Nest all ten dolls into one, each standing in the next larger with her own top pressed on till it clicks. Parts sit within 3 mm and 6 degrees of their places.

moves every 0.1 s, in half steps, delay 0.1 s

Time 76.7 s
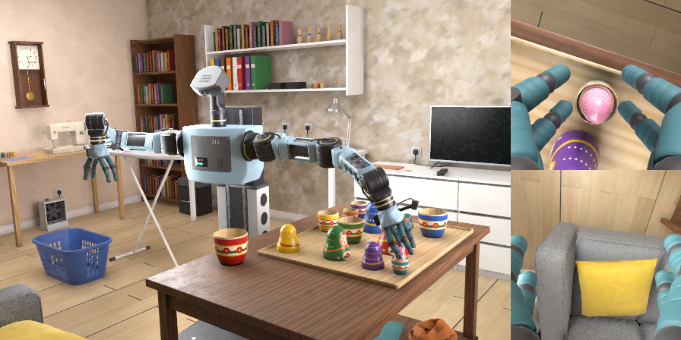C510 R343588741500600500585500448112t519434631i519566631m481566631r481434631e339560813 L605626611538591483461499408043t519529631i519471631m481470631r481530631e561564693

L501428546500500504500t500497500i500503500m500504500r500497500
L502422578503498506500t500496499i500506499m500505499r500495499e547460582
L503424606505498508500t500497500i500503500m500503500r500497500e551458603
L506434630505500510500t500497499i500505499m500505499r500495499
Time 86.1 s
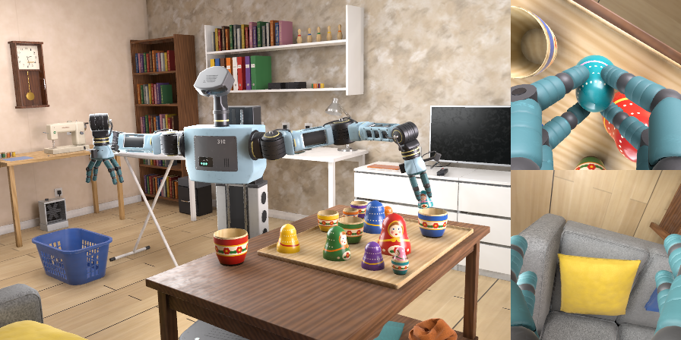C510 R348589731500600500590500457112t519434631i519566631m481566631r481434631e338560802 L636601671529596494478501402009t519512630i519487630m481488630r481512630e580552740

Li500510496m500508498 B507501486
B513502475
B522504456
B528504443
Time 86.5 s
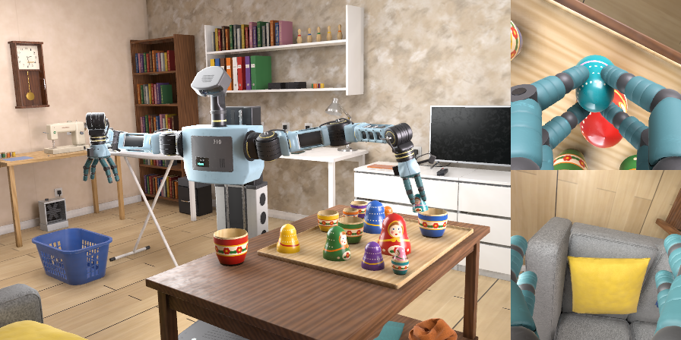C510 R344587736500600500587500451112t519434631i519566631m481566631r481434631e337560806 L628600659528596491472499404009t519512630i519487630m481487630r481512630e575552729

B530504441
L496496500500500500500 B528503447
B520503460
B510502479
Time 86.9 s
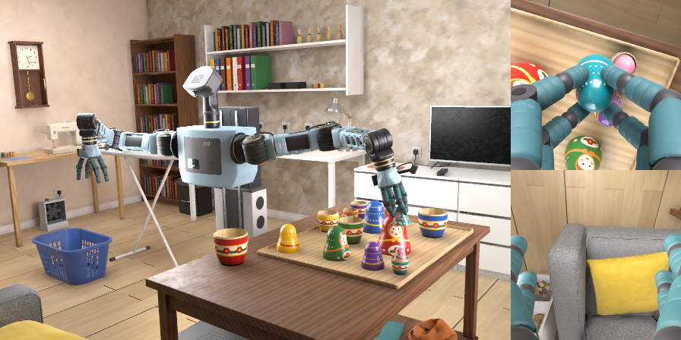C510 R333588743500600500579500438112t519434631i519566631m481566631r481434631e339560815 L600601621526596488457501410009t519512630i519487630m481487631r481511630e561552701

L505498508
hold
hold
hold
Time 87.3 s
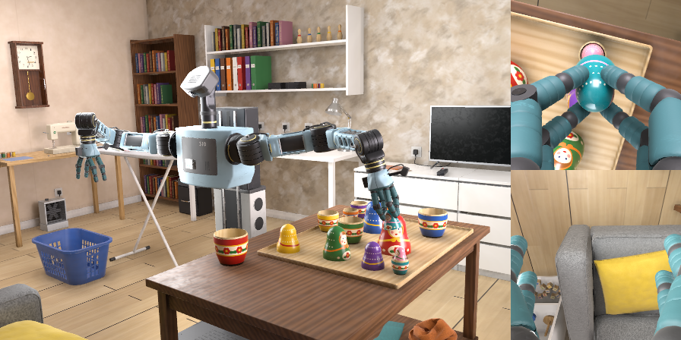C510 R332588747500600500576500435112t519434631i519566631m481566631r481434631e339560818 L594600615526596486453500411009t519512630i519487630m481487631r481511630e558551695

hold
hold
hold
L514512499505500510500
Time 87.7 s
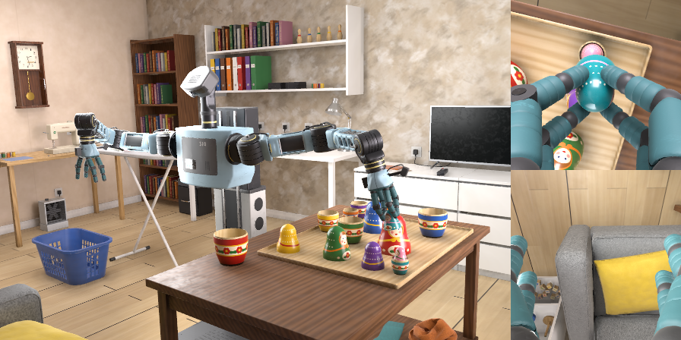C510 R331588746500600500576500435112t519434631i519566631m481566631r481434631e339560818 L594601614526596487453500412009t519512630i519487630m481487631r481511630e558552695

L527526493510500517500
L535542490512500523500t499495499i501511495m501509496
L537548488512500523500
L537552488510500521500
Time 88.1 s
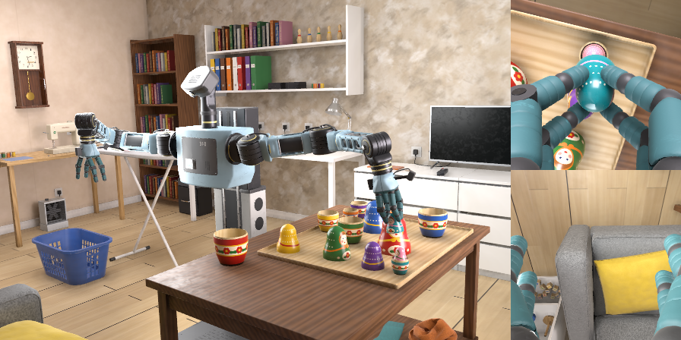C510 R331588747500600500576500435112t519434631i519566631m481566631r481434631e339560818 L597604614518598491453500412009t519512630i519487630m481488631r481511630e556554689

L526566495510500515500
L512578501507500509500
L504574504
L502558502
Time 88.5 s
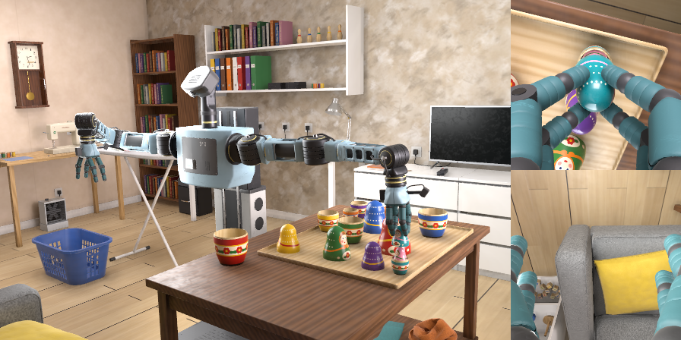C510 R332588746500600500576500435112t519434631i519566631m481566631r481434631e339560818 L601614612508600496453500412009t519512631i519487630m481488630r481511630e547560673

L502534502
hold
hold
Li501510496m501508497r501489495
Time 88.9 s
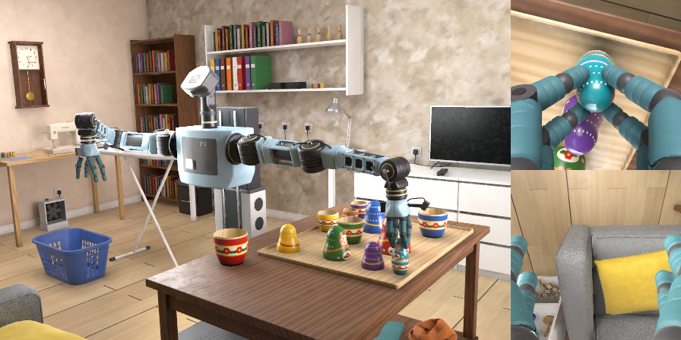C510 R332588747500600500576500435112t519434631i519566631m481566631r481434631e339560818 L601622612508600497453501412009t519512631i519487630m481488630r481511630e544564669

hold
hold
L500502502t499492497i501512495m501510496r501486494
L500506502t499487495i501519491m501517492r501479489
L500508502t499487494i501520490m501518491r501478488
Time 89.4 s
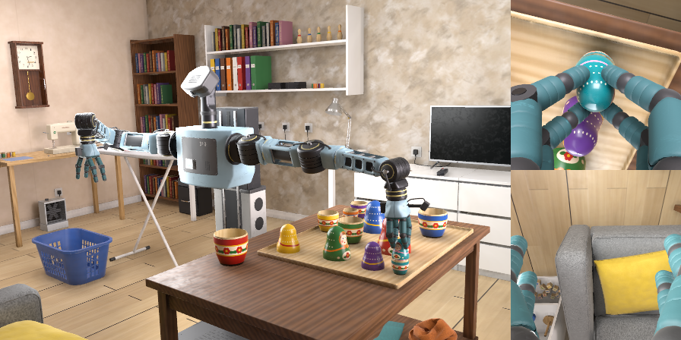C510 R332588746500600500576500435112t519434631i519566631m481566631r481434631e339560818 L601622612508600497453501412009t519512631i519487630m481488630r481511630e544564669

L500508502m501519491
L500508502m501519491
L500510502
L500512502
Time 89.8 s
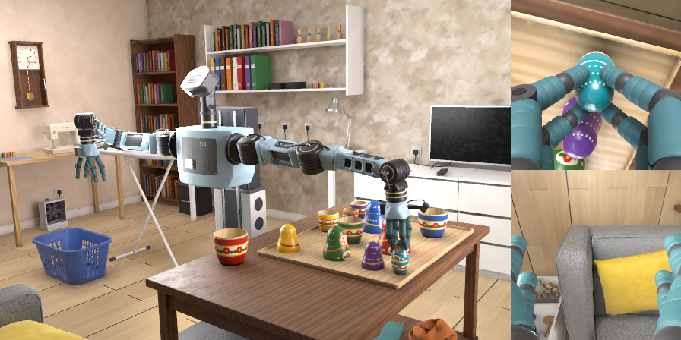C510 R331588747500600500576500435112t519434631i519566631m481566631r481434631e339560818 L601623612508600496453501412007t519510630i519487630m481488630r481510630e543565668

L502514500
hold
L504514498
Li501521489m501519490
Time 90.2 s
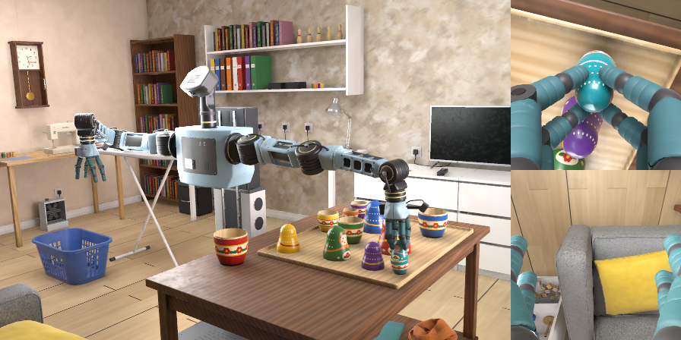C510 R331589747500600500576500435112t519434631i519566631m481566631r481434631e339560818 L601623613508600496454500411007t519510629i519487630m481488630r481510629e543565668

hold
Lt500488494i500520490m500521489r500480490
hold
L504510498e509496509
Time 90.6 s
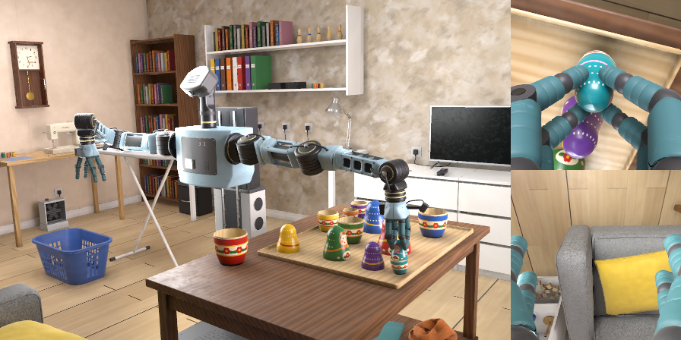C510 R331589747500600500576500435112t519434631i519566631m481566631r481434631e339560818 L601624613507600496454500411007t519510629i519486630m481488630r481510629e543565668

L504504498e511492511
L504498496502500498500
L502492496504500496500
L498492498506500495500e482504482
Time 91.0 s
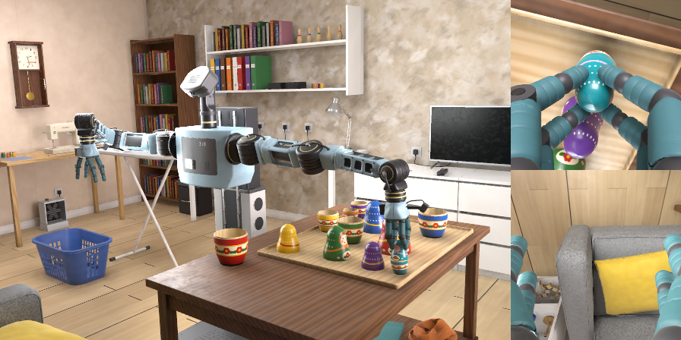C510 R331588747500600500576500435112t519434631i519566631m481566631r481434631e339560818 L601623613508600497453501412007t520509629i519486630m481488630r481510629e544564669

L498492500504500498500e484504484
hold
hold
hold
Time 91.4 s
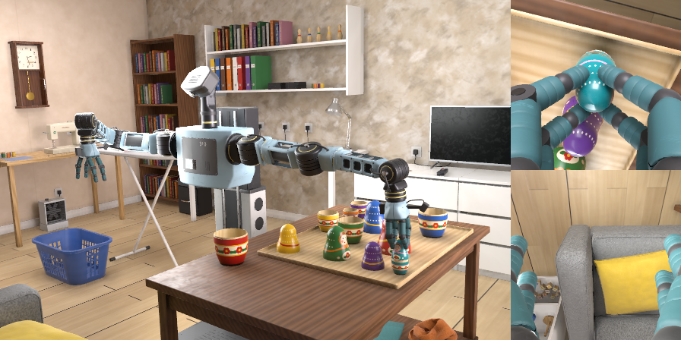C510 R331588746500600500576500435112t519434631i519566631m481566631r481434631e339560818 L601623612509600499453503412006t520509629i519487629m481489630r481510629e541565666

L500498502
hold
L500500502
L500504502
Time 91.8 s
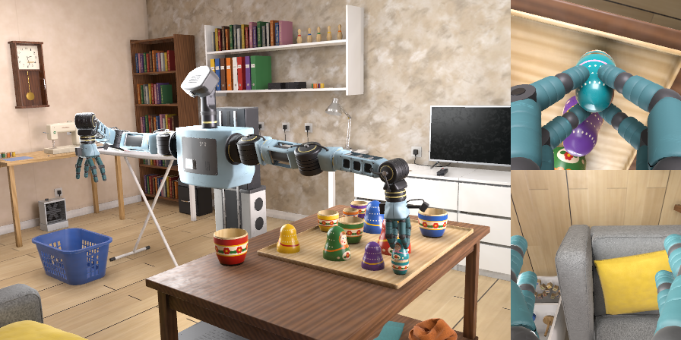C510 R332588746500600500576500435112t519434631i519566631m481566631r481434631e339560818 L601623612509600499453503412006t520509629i519487629m481489630r481510629e541565666

L500506504
L500508504e500504500
L500508504e498504498
L498508502e494506497
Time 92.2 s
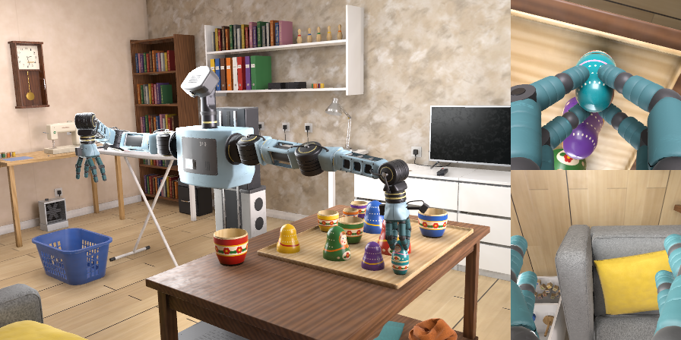C510 R332588747500600500576500435112t519434631i519566631m481566631r481434631e339560818 L601624612509600499453503412006t520509629i519487629m481489630r481510629e542565667

L498508502e498504498
L500508502e498504500
L500508502e500504500
hold
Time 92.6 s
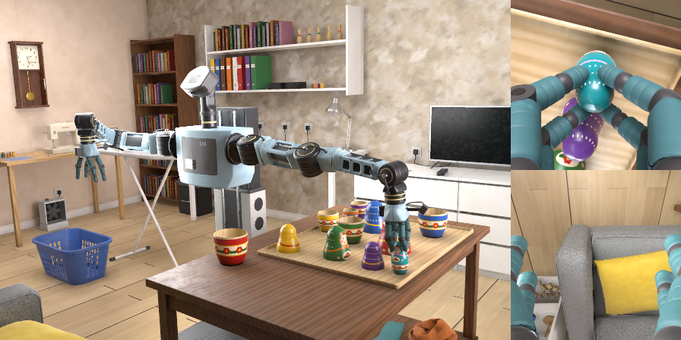C510 R331588747500600500576500435112t519434631i519566631m481566631r481434631e339560818 L601625612509600499453503412006t520509629i519487629m481489630r481510629e541566666

hold
hold
hold
L502500500t498491496i500517493m500516492r500483491e506498503
L502492498t498493497i500514494m500514493r500485492e507492507
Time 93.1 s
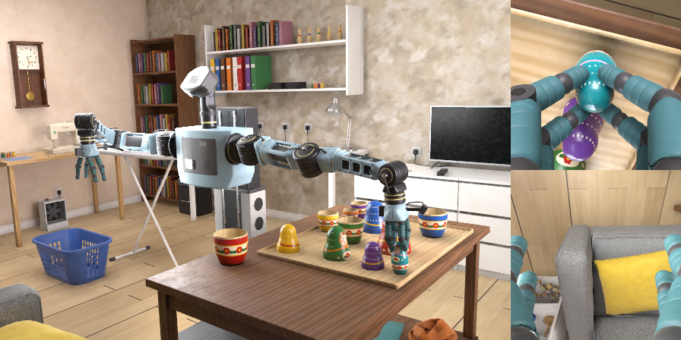C510 R331588747500600500576500435112t519434631i519566631m481566631r481434631e339560818 L601625613509600499454503412006t520509629i519487629m481489630r481510629e541567666

L500474500i500513495m500513494r500486493e511482513
L496452502t498494498i500512496m500511495r500487494e529470529
L485422512500498500500i500511496r500488494e557460564
L472398519t499495498i500510496m500510496r500489495e568458589
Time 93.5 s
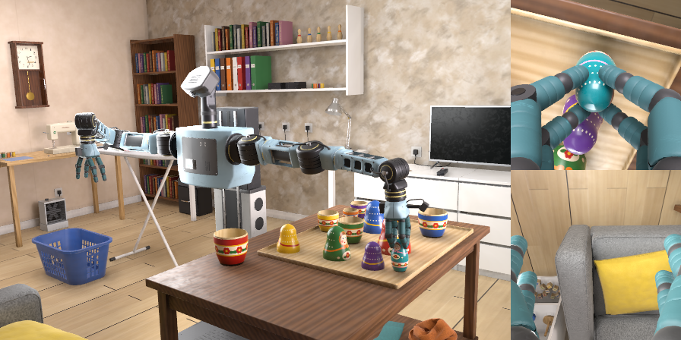C510 R332588746500600500576500435112t519434631i519566631m481566631r481434631e339560818 L600621612508600500453504412008t520510629i519486630m481488630r481510629e543564668

L451388531498496498500e572462609
L428392546498494500500e562464614
L406412560498490500500i500509497m500510496e553464621
L387432570500490502500r500490496e540470616
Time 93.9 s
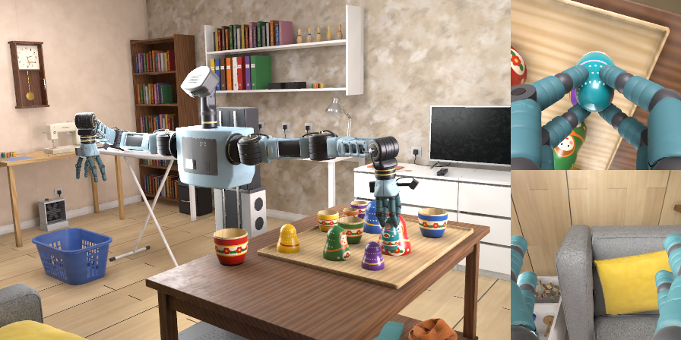C510 R332588747500600500576500435112t519434631i519566631m481566631r481434631e339560818 L592605616509600499455503411008t520510629i519486630m481488630r481510629e554558683

L375452578500488504500m500509496e531478605
L370466580502490504500e520486598
L370478580503488506500e515496583
L368484580503488506500
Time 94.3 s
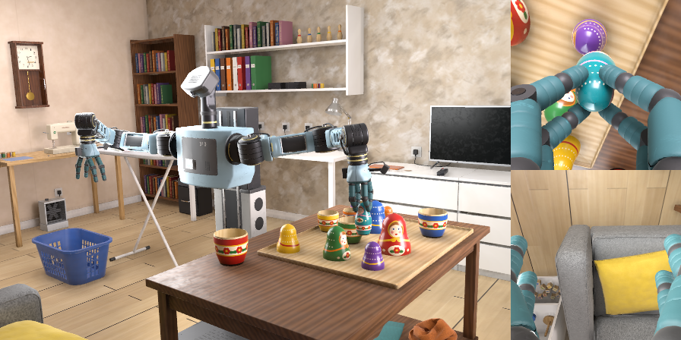C510 R331588747500600500576500435112t519434631i519566631m481566631r481434631e339560817 L574597627510599499461503408008t520510629i519486630m481488630r481510630e559553702

L371486576503488506500
L377488573503490506500
L396490563503492506500
L419494551503494506500e501506528
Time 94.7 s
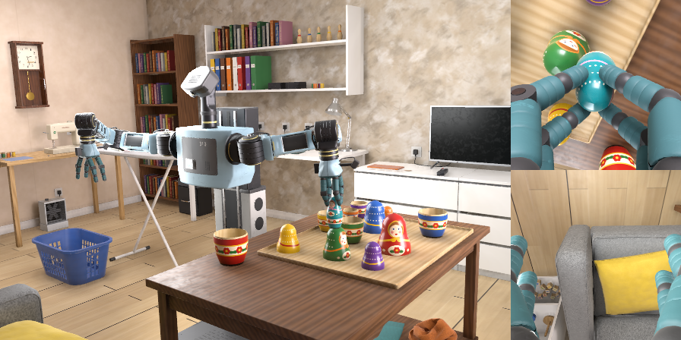C510 R331588747500600500576500435112t519434631i519566631m481566631r481434631e339560817 L554595639509600499466502406008t520510629i519486630m481488630r481510630e561553713

L447496534
hold
hold
hold
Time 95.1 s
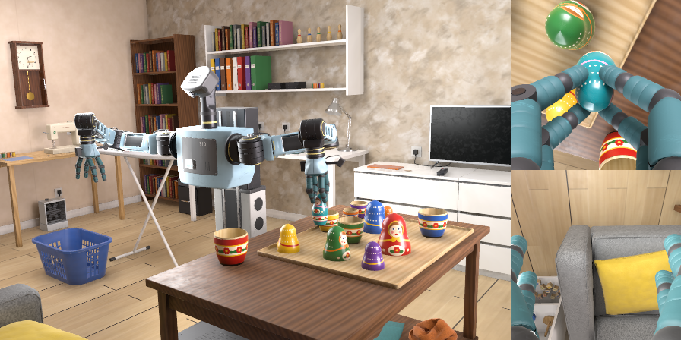C510 R331588747500600500576500435112t519434631i519566631m481566631r481434631e339560817 L545594644508600500468502405008t520510629i519486630m481488630r481510630e561553717

hold
hold
B499499502
B497497510
B493492523
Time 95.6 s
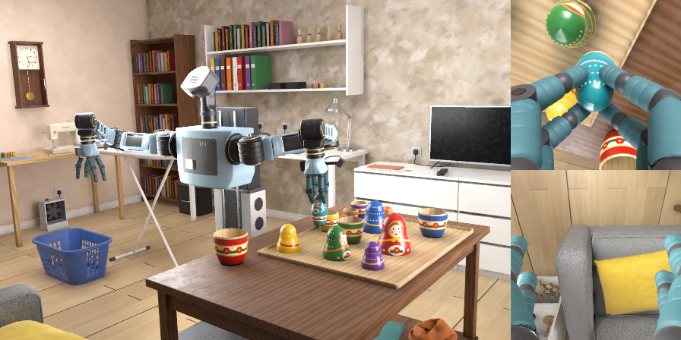C510 R331588746500600500576500435112t519434631i519566631m481566631r481434631e339560817 L545594644507600500468502405008t520510629i519486630m481488630r481510630e561553717

B489487537
B486482550
B483479560
B481475569
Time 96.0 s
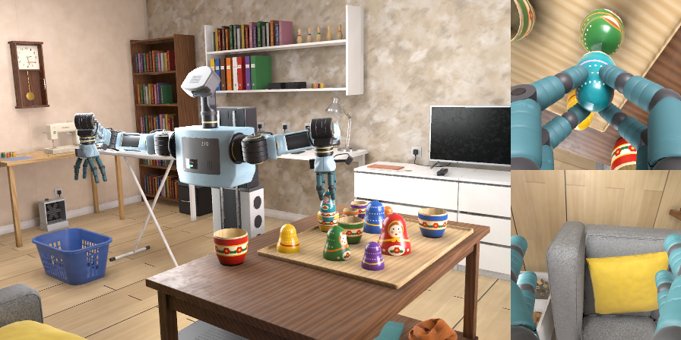C510 R333588740500600500582500443112t519434631i519566631m481566631r481434631e334560812 L556594659507600501478503403008t520510629i519486630m481488630r481510630e564553733

B479473575
B478472578
B478472578
B479473576
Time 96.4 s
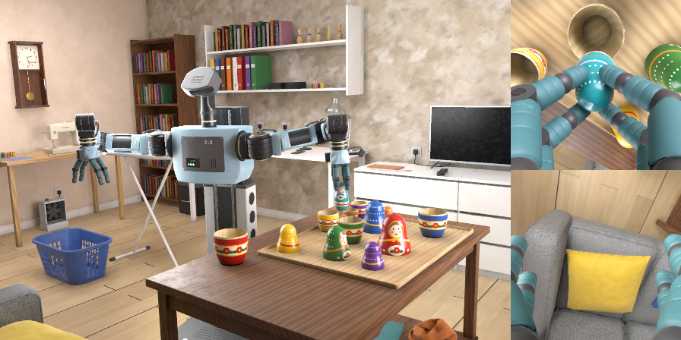C510 R338588728500600500592500461112t519434631i519566631m481566631r481434631e324560798 L573594695506600502499502400008t520510629i519486630m481488630r481510630e565553769

B480474572
B482477565
B485481555
B488485543
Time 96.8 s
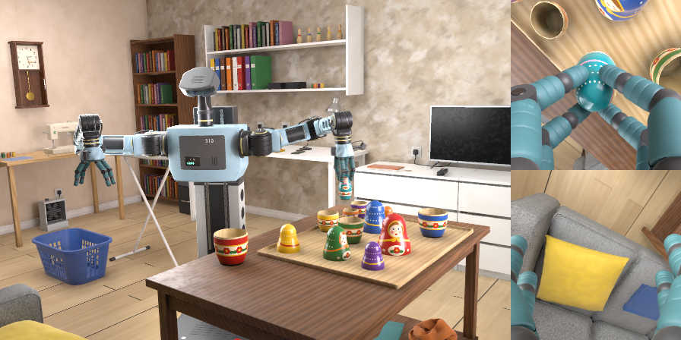C510 R345588717500600500598500481112t519434631i519566631m481566631r481434631e317560782 L582594734506600503519502402008t520510629i519486630m481488630r481510630e559553804

B491490530
B495495516
hold
L502502498502500500500
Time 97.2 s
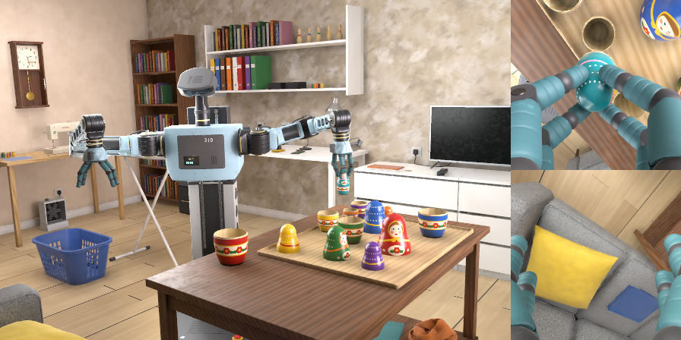C510 R349588713500600500600500491112t519434631i519566631m481566631r481434631e315560775 L583594752505600504529502404008t520510629i519486630m481488630r481510630e554553820

hold
hold
hold
L511514505m500508497r500490495
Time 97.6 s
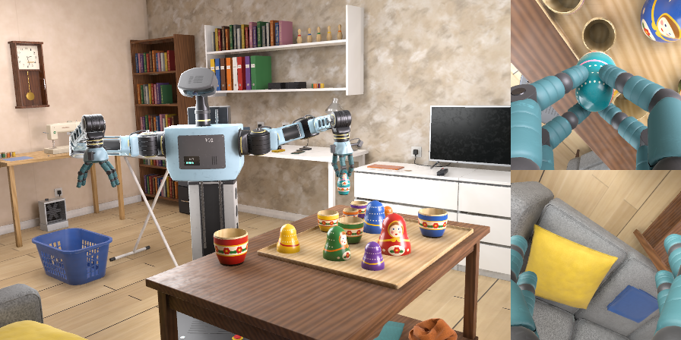C510 R349588712500600500600500491112t519434631i519566631m481566631r481434631e315560775 L583594751506600505529503404008t520510629i519486630m481488630r481510630e554553819

L523534508
L535562510498500498500
L542580514
L534588513e497518508
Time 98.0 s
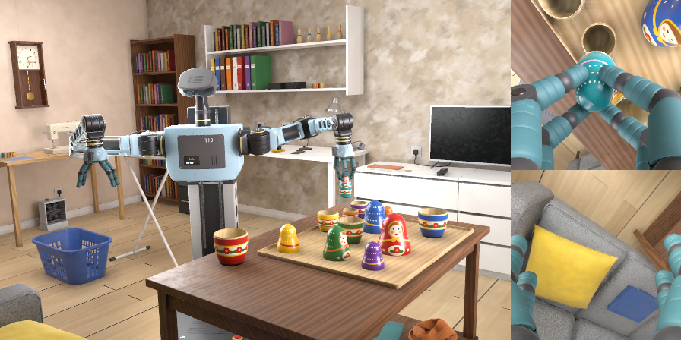C510 R349588712500600500600500491112t519434631i519566631m481566631r481434631e315560775 L586599752505600505529503404008t520510629i519486630m481488630r481510629e554554819

L521588508e499518506
L509582505e502520500
L502576502
L500564502
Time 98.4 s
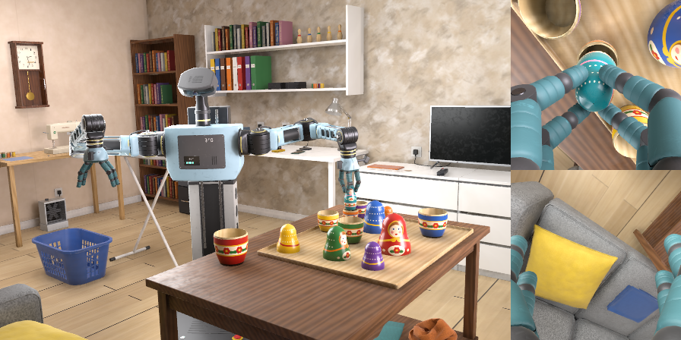C510 R349588712500600500600500491112t519434631i519566631m481566631r481434631e315560775 L590613753506600504529502404008t520510629i519486630m481488630r481510629e554556820

L500550502
L500536502
L500524502t499496499i500508498m500506498r500493497
Lt500499499i500503499m500502499r500497499
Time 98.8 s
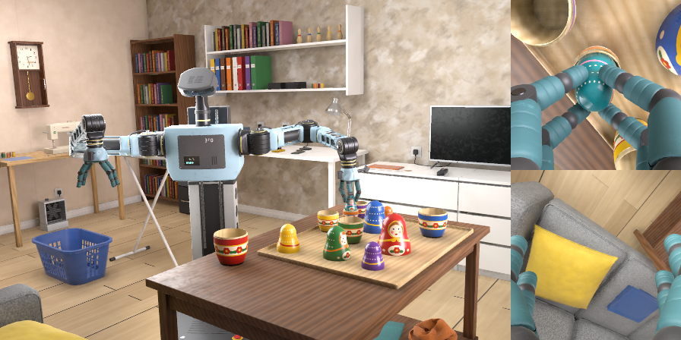C510 R349588712500600500600500491112t519434631i519566631m481566631r481434631e315560775 L591622753506600504529502404008t520510629i519486630m481488630r481510629e555558819

L498506500t500501500i500499500m500499500r500501500
Lt500503500i500497500m500497500r500503500
Lt500505500i500495500m500495500r500505500
L500500502t499515501i500487500m500487500r500515501
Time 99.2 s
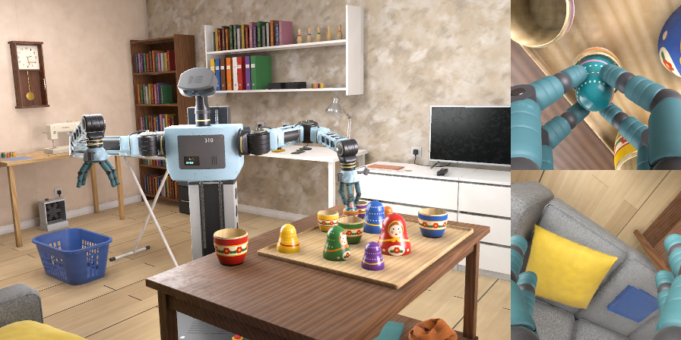C510 R349588712500600500600500491112t519434631i519566631m481566631r481434631e315560775 L590623753506600504529502404011t520511630i519484631m481487630r481511630e555558819

Lt499516501i500486500m500485500r500517501
Lt499512501i500492500m500490500r500513501
Lt499504500i500499500m500496500r500505500
Lt499499500
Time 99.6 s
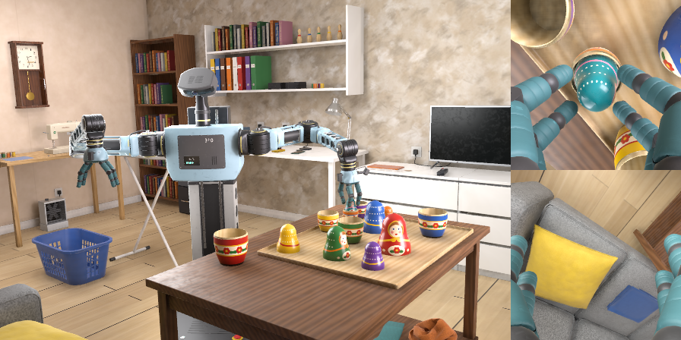C510 R349588712500600500600500491112t519434631i519566631m481566631r481434631e315560775 L590624753506600504529502404039t519527631i519472631m481474631r481526631e555558819

Lr500499500
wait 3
L500484502
L506468501
L520452500
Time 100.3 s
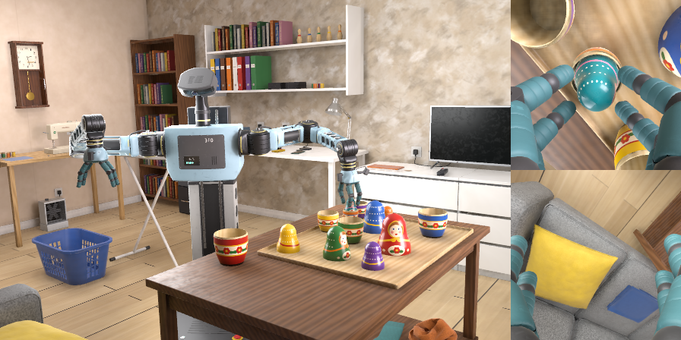C510 R349588712500600500600500491112t519434631i519566631m481566631r481434631e315560775 L591623753506600504529502404036t518526631i519474631m481473630r481526631e555558819

L540444498498500502500t500504500i500497500m500497500r500503500
L572458496e521504470
L602476493496500504500e531510452
L626496493496500504500e539516435
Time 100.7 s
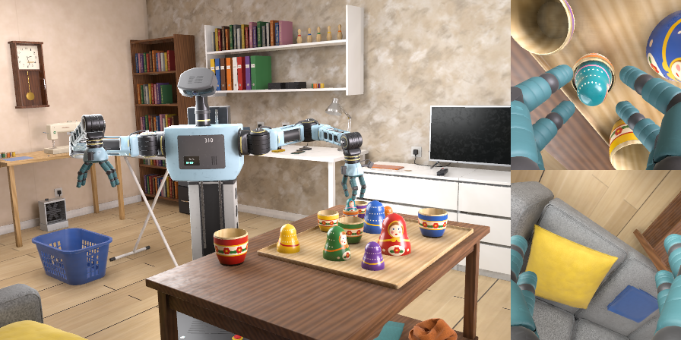C510 R349588712500600500600500491112t519434631i519566631m481566631r481434631e315560775 L596615753506600503529502404040t518528631i519472631m481472630r481528631e556556818

L638508493496500504500
L638514493496500504500m500500501
L632516494496500502500
L608514495496500500500
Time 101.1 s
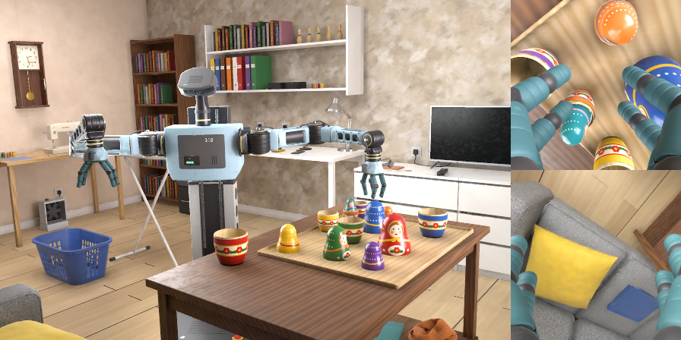C510 R349588712500600500600500491112t519434631i519566631m481566631r481434631e315560775 L616616751501600501529501404043t518530631i519471631m481470631r481529631e563559806

L582510495
L550506499498500498500
hold
hold
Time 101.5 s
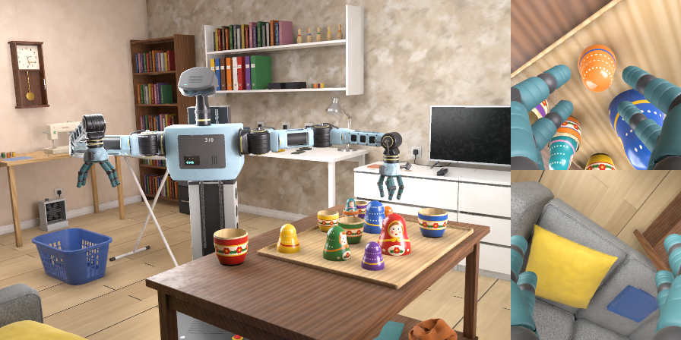C510 R349588712500600500600500491112t519434631i519566631m481566631r481434631e315560775 L631618750499600499529500404043t518530631i519471631m481471631r481529631e567560792

hold
hold
hold
L488506497
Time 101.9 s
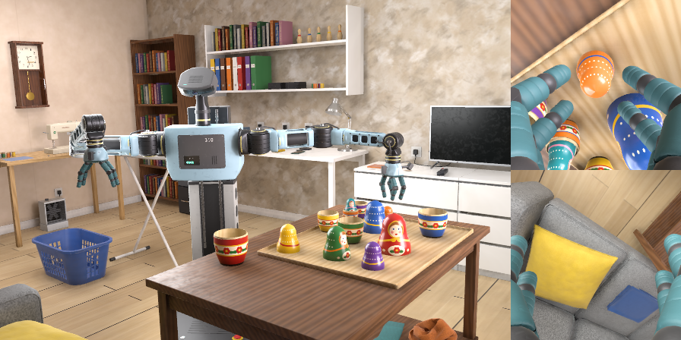C510 R349588712500600500600500491112t519434631i519566631m481566631r481434631e315560775 L632618750500600499529499404043t518530631i519471631m481471631r481529631e567560791

L475518495
L467536493e497512526
L469550493
L479560496500500500500
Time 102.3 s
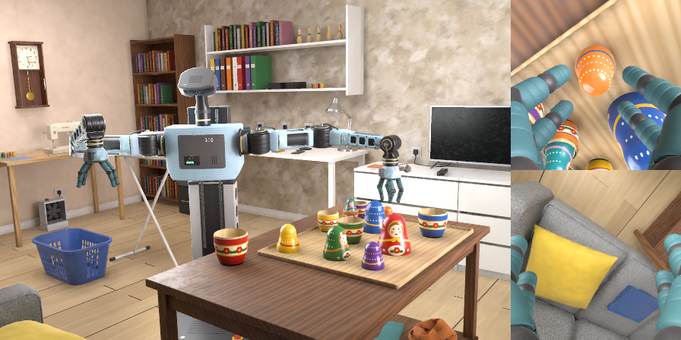C510 R349588712500600500600500491112t519434631i519566631m481566631r481434631e315560775 L629621749500600500529500404043t518530631i519471631m481471631r481529631e567560793

L488564499
L494554501
L498542502
L498524502
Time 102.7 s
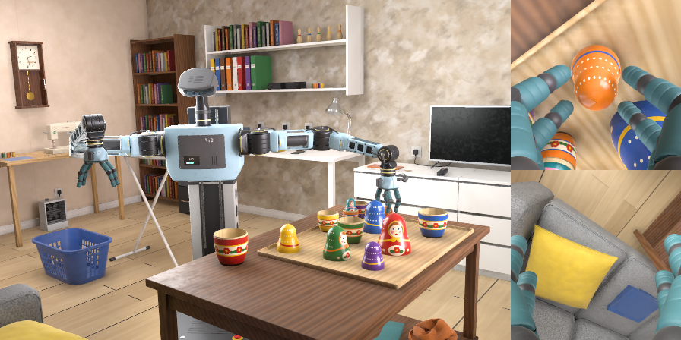C510 R349588712500600500600500491112t519434631i519566631m481566631r481434631e315560775 L627631749500600500529500404043t518530631i519471631m481471631r481529631e567563794

hold
hold
Lt500496501i500504501m500506500r500496501
hold
Lt500496500i500505500r500496500
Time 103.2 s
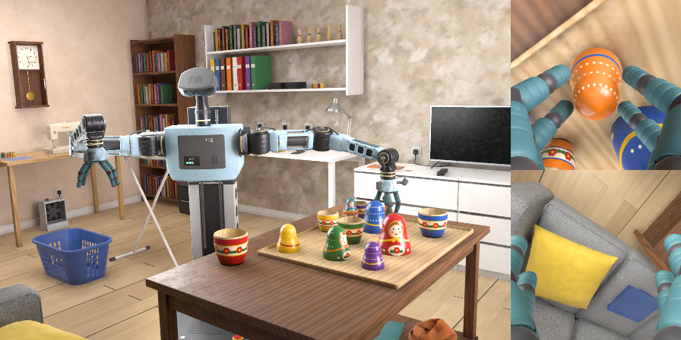C510 R349588712500600500600500491112t519434631i519566631m481566631r481434631e315560775 L627634749500600500529500404042t518529631i519471631m481471631r481529631e567563793

Lt500495500i500506500m500506500r500495500
Lt500494500i500506500m500506500r500494500
Li500505500m500506500
Lt500495500i500506500m500506500r500495500
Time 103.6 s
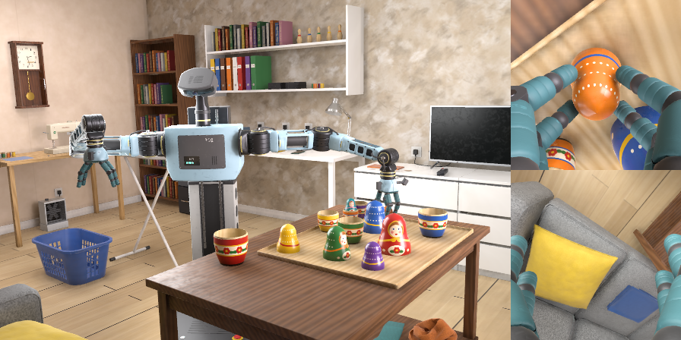C510 R349588712500600500600500491112t519434631i519566631m481566631r481434631e315560775 L627634749500600500529500404029t518523631i519478631m481478631r481523631e567563793

Lt501500500i500506500m500501500r500499500
Li500506500
Lt500493498i500508497m500511496r500490497
Lt500486495i500515493m500519492r500481493
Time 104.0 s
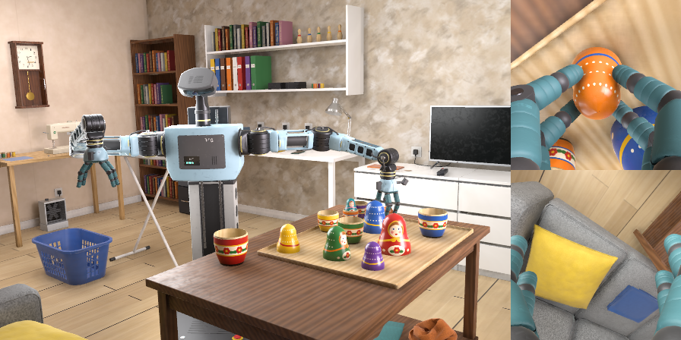C510 R349588712500600500600500491112t519434631i519566631m481566631r481434631e315560775 L627633749500600500529500404024t519522632i519482632m481480632r481522632e567563793

Li500516493m500519493r500480493
Lm500518493
hold
hold
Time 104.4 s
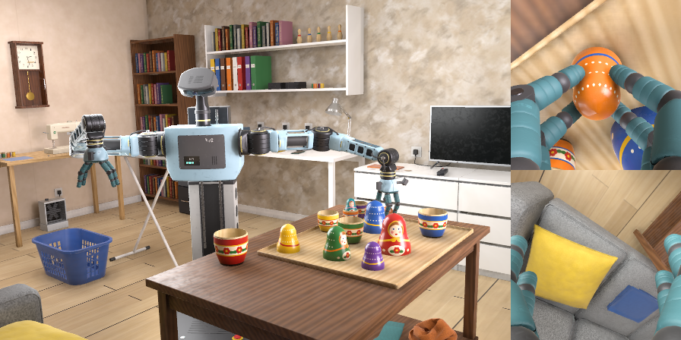C510 R349588712500600500600500491112t519434631i519566631m481566631r481434631e315560775 L627634749500600500529500404020t519519630i519483631m481482631r481519631e567563793

L500492502
L498482500
L496464500
L488446501
L474420499
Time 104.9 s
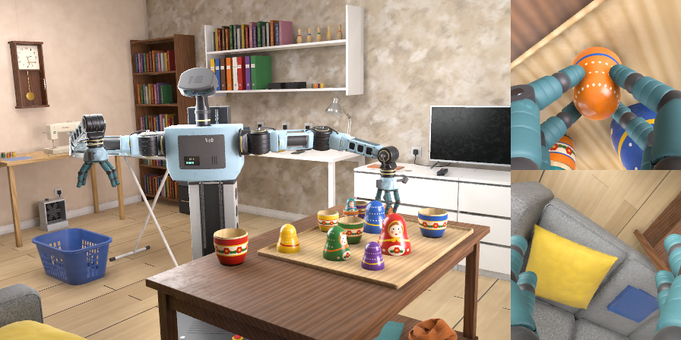C510 R349588712500600500600500491112t519434631i519566631m481566631r481434631e315560775 L627630749500600500529500404019t519519630i519483631m481482631r481519631e567563794

L460398498i501517493m501519493r501481493e490484539
L447386498t499487495i501520491m501522491r501479491e485478544
L443384496t499486495i501522490m501524490r501477490e486484540
L449402497t499485495i501523489m501525489r501476489e489480527
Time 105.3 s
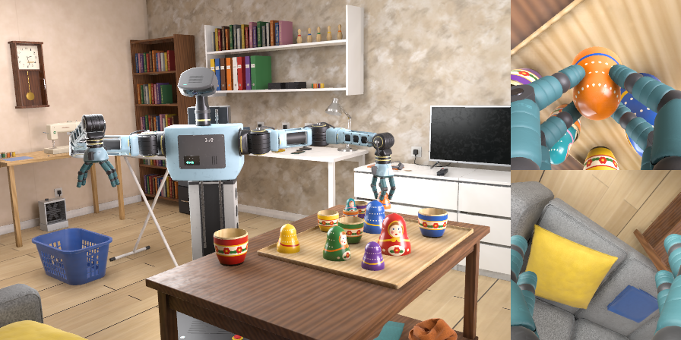C510 R349588712500600500600500491112t519434631i519566631m481566631r481434631e315560775 L621615748501600499529499404019t519518630i519483631m481482631r481519631e565560800

L460424498i501523489r501476489e492486519
L476454501m501524489
hold
L494490501
